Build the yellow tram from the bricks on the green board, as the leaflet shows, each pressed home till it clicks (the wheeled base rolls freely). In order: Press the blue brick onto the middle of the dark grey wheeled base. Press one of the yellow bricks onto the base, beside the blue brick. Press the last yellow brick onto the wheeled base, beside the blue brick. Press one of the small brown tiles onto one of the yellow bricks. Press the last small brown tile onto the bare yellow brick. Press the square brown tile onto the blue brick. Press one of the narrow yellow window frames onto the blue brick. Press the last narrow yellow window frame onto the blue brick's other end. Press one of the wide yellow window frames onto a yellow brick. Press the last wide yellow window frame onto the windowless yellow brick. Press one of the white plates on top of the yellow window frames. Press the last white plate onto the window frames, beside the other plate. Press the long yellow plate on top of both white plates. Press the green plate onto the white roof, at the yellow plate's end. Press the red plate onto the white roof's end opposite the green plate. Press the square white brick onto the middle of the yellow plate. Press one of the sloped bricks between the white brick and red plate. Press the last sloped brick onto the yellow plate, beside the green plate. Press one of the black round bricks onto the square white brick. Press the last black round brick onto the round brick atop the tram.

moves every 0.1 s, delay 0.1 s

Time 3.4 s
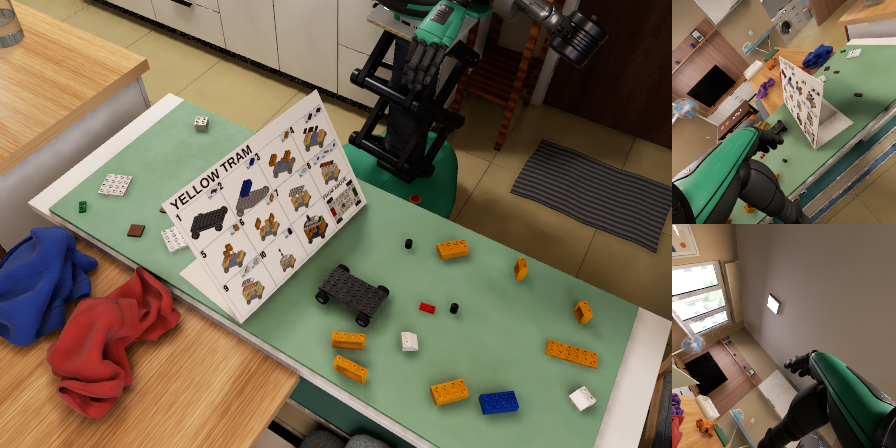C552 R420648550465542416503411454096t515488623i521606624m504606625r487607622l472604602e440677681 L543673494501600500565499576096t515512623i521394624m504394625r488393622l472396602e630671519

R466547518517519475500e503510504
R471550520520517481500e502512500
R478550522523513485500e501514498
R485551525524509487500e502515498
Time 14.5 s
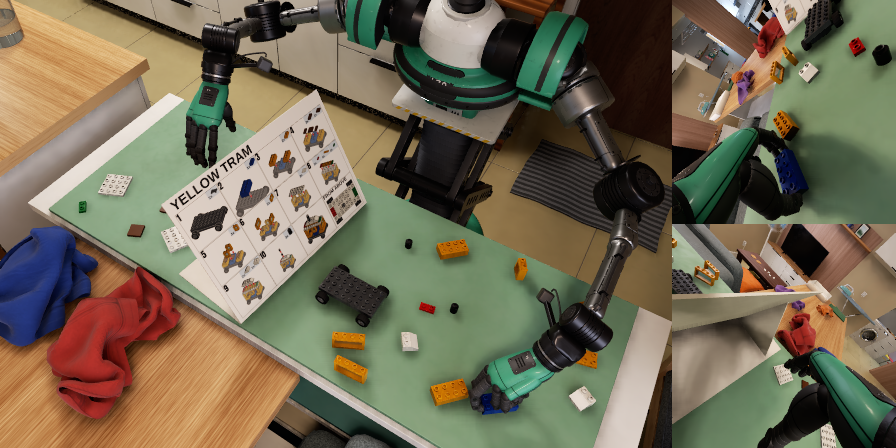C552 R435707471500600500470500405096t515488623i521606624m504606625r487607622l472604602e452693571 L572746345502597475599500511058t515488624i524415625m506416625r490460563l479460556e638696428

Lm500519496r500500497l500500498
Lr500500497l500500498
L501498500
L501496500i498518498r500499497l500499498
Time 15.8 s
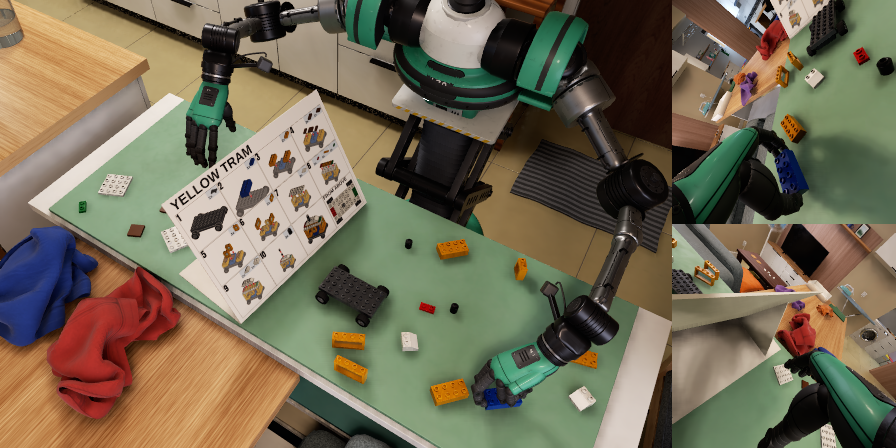C552 R435707471500600500470500405096t515488623i521606624m504606625r487607622l472604602e452693571 L572740345502597475599500511058t516488624i524416625m506416625r490458556l478458551e639694428

L496493504500499500500
L491487508500497499500
L481486516500493499500
L471488525500489500500
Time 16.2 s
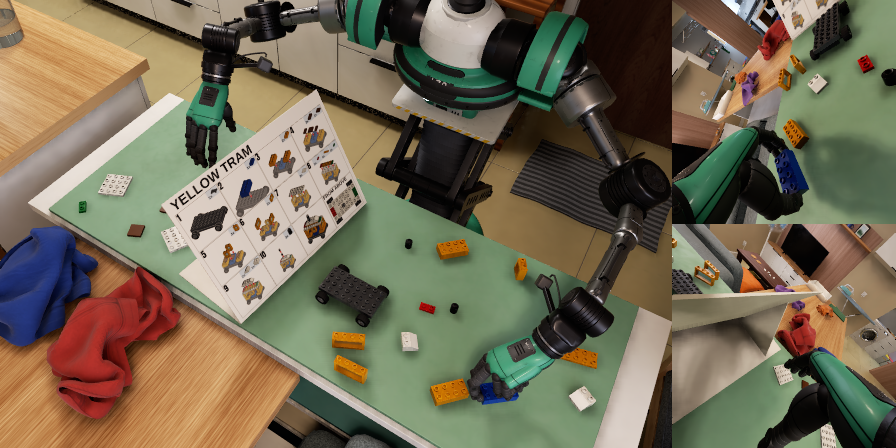C552 R435707471500600500470500405096t515488623i521606624m504606625r487607622l472604602e452693571 L568736349505597475599499516058t516488624i524416625m506416625r490458556l478458551e640693428

L464492531501486500500
L462494533501485500500
L461495533501485500500
L461494533500485500500e485503495
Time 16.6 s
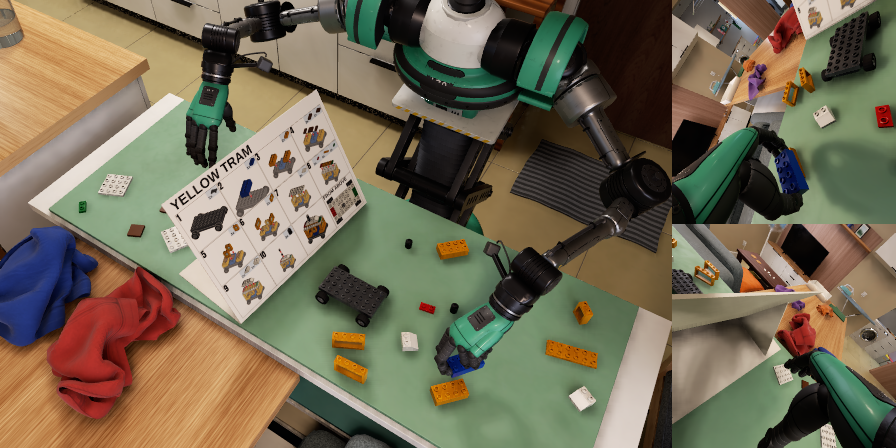C552 R435707471500600500470500405096t515488623i521606624m504606625r487607622l472604602e452693571 L552733363510597477593499536058t516488624i524416625m506416625r490458556l478458551e639695428

L461494533500485500500
L461494532501485500500
L461495533501485500500
L461494533500485500500
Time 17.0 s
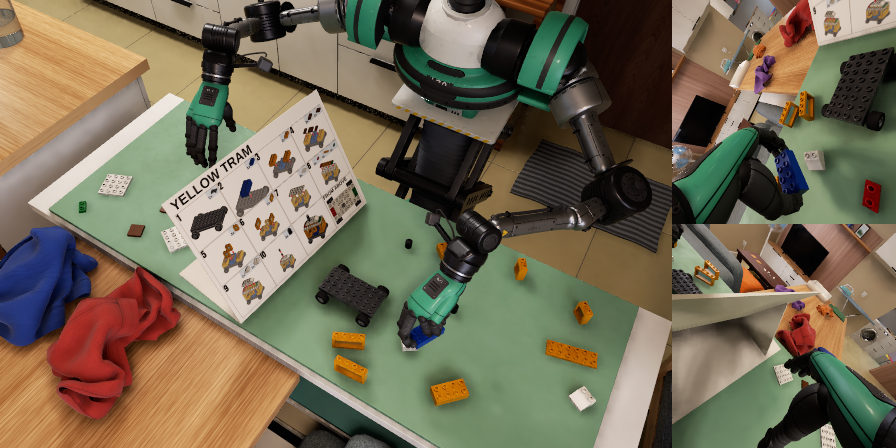C552 R435707471500600500470500405096t515488623i521606624m504606625r487607622l472604602e452693571 L535731377515597480583499556058t516488624i524416625m506416625r490458556l478458551e628698426

L461495533500485500500
L461495532501486500500
L462496532501486500500
L462497532501485500500e453501502
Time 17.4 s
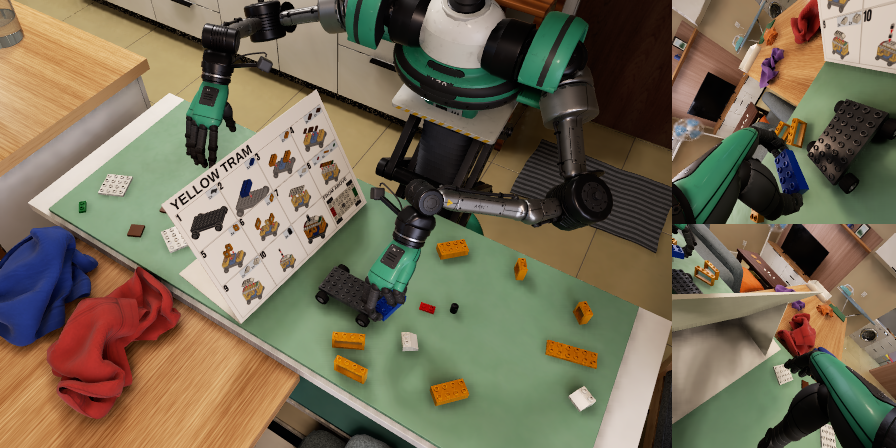C552 R435707471500600500470500405096t515488623i521606624m504606625r487607622l472604602e452693571 L519729391519597484569498573058t516488624i524416625m506416625r490458556l478458551e609701425

L465500530500486500500e456500505
L471505525500489500500e462501508
L481510516500493500500
L491513508500497500500
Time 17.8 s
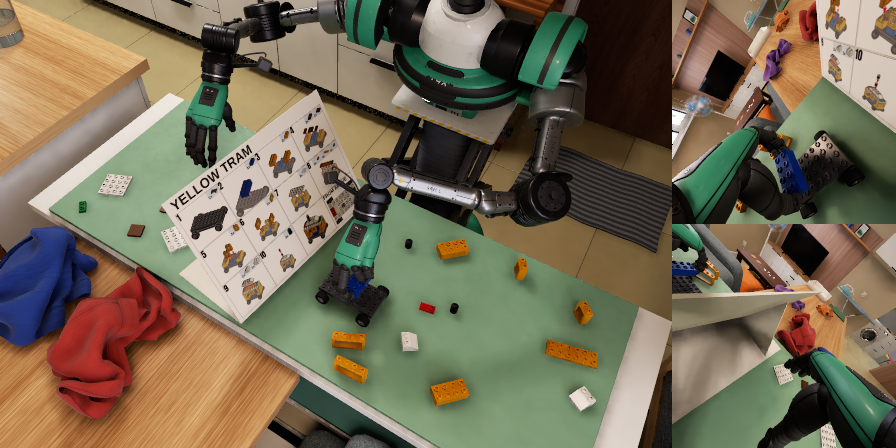C552 R435707471500600500470500405096t515488623i521606624m504606625r487607622l472604602e452693571 L506731402522597488555498583058t516488624i524416625m506416625r490458556l478458551e594701428

L498509502500499500500
hold
hold
L500500501
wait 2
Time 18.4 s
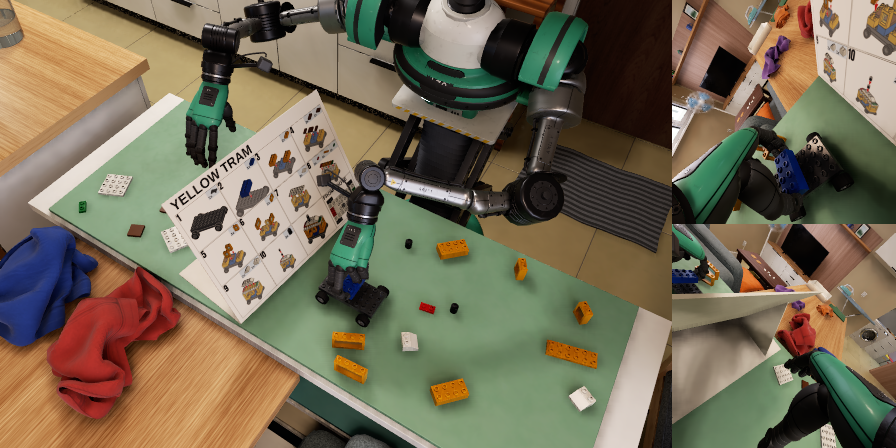C552 R435707471500600500470500405096t515488623i521606624m504606625r487607622l472604602e452693571 L506733402522597488555498584058t516488624i524416625m506416625r490458556l478458551e593702429

L501501500
L501503501
L501504502499500500500
L501504501
L500504500
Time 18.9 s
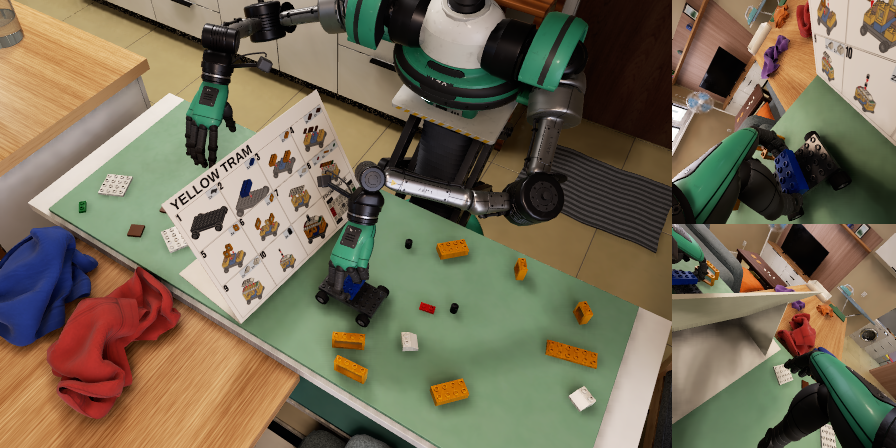C552 R435707471500600500470500405096t515488623i521606624m504606625r487607622l472604602e452693571 L506735403522597487555499584058t516488624i524416625m506416625r490458556l478458551e594703429

L500503500
L500502500
L500502500
hold
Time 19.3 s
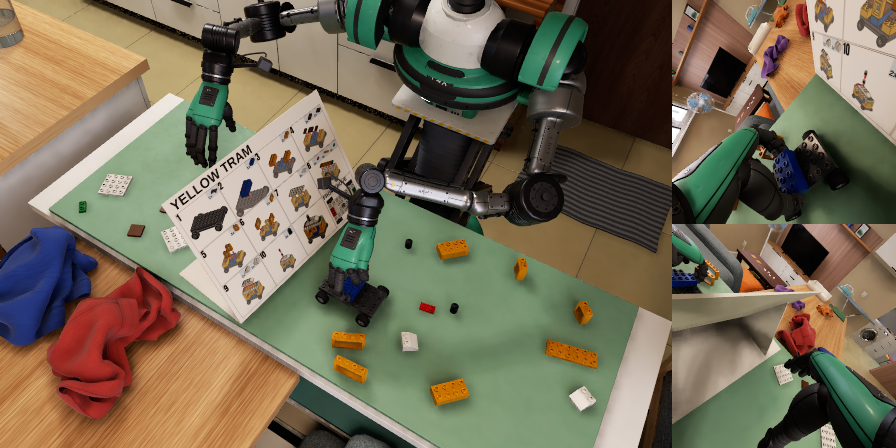C552 R435707471500600500470500405096t515488623i521606624m504606625r487607622l472604602e452693571 L506736403522597487555499584058t516488624i524416625m506416625r490458556l478458551e594703429

L500501501
L501502500
L501502500
L500500500
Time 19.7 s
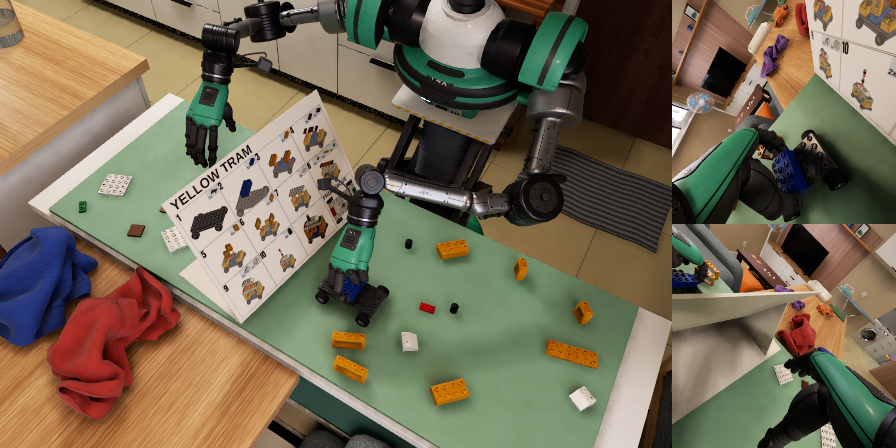C552 R435707471500600500470500405096t515488623i521606624m504606625r487607622l472604602e452693571 L506736403522597487555499584058t516488624i524416625m506416625r490458556l478458551e594704429

hold
hold
hold
hold
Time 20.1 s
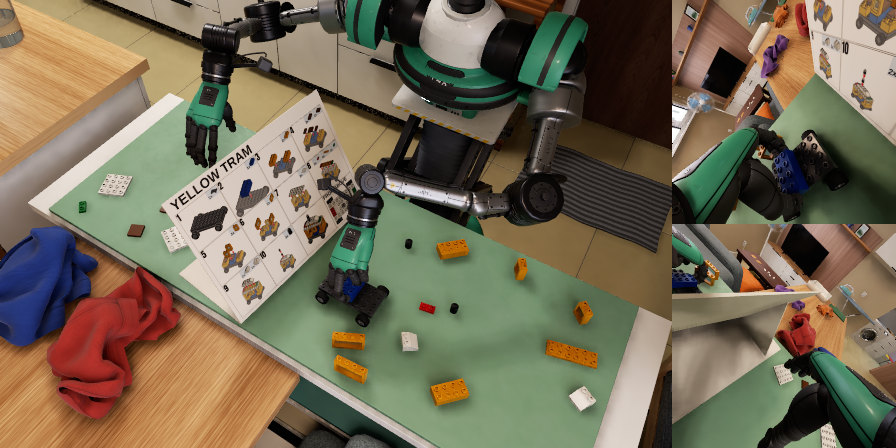C552 R435707471500600500470500405096t515488623i521606624m504606625r487607622l472604602e452693571 L506736403522597487555499584058t516488625i524416625m506416625r490458556l478458551e594704429

hold
L501499500
L501498500
L500498499
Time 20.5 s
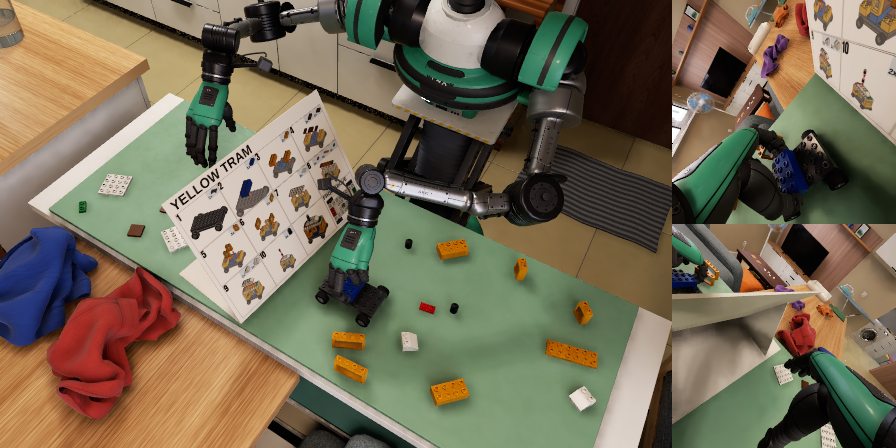C552 R435707471500600500470500405096t515488623i521606624m504606625r487607622l472604602e452693571 L506736403522597487555499584058t516488625i524416625m506416625r490458556l478458551e594704429

hold
L500500499
L500502499
L500502499
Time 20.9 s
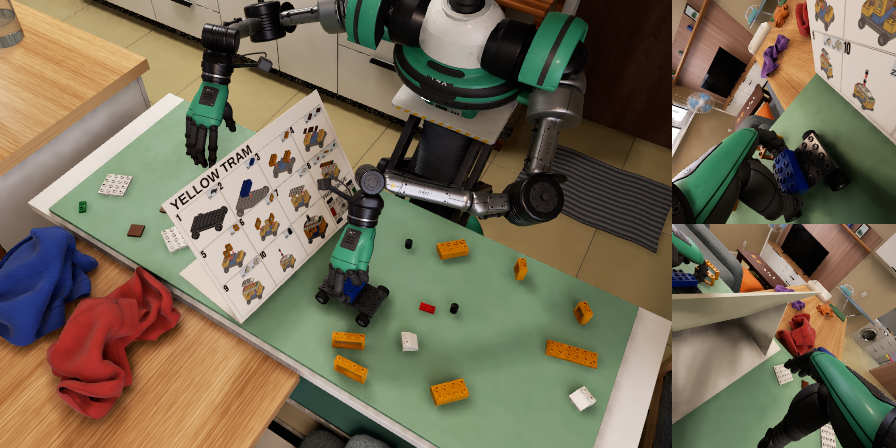C552 R435707471500600500470500405096t515488623i521606624m504606625r487607622l472604602e452693571 L506736402522597487555499584058t516489625i524416625m506416625r490458556l478458551e594704429

L499501499
L499501499
L499501499
hold
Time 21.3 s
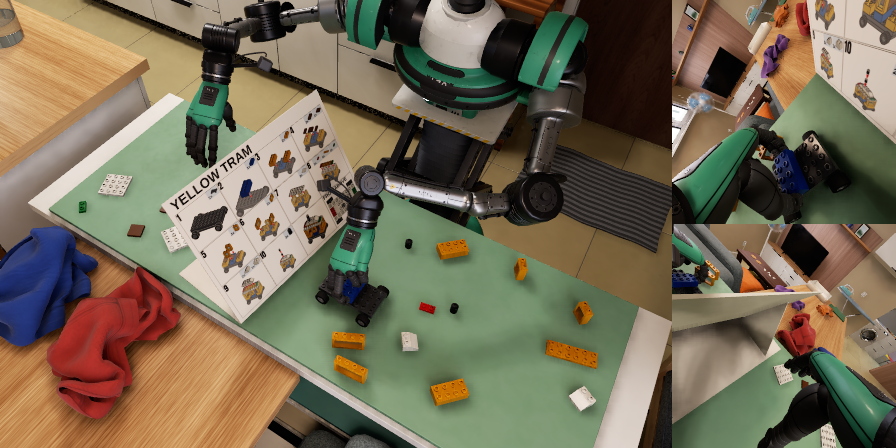C552 R435707471500600500470500405096t515488623i521606624m504606625r487607622l472604602e452693571 L506737402522597487555499584058t515489624i524416625m506416625r490458556l478458551e593704429

L501500501
hold
hold
hold
